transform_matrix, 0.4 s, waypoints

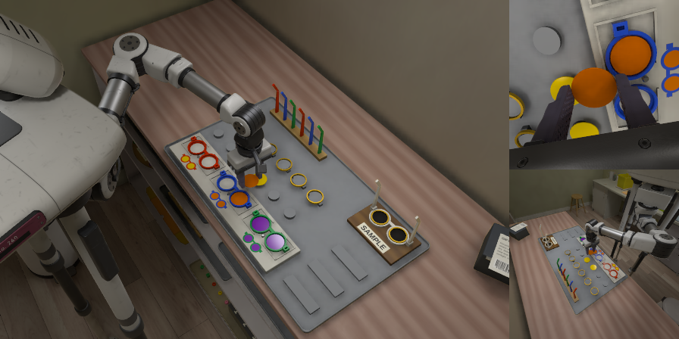R 578 -199 69, 0 0 -100, -94 34 0, 46. Base. Camera -111 -735 1134, 52 39 -76, 59 -81 -1
matrix: -0.336 -0.942 0.003 0.578 -0.942 0.336 -0.001 -0.199 0.000 -0.003 -1.000 0.069; gripper: 0.046
base: 0.000 0.000 0.000

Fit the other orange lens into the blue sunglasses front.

matrix: -0.336 -0.942 0.001 0.554 -0.942 0.336 0.001 -0.137 -0.001 0.000 -1.000 0.061; gripper: 0.044
